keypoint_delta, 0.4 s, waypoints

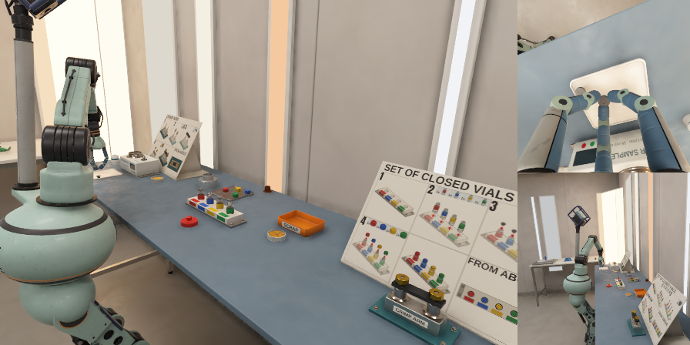R -771 442 1580, 0 100 0, 11 0 99, 13, tips 0 -14 146, 13 8 146, -13 7 146. Base. Camera 491, 0 28 96, 100 -2 0

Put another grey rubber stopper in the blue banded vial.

R551442466502500512497500486t500509496i488493494m511493494 B500500500
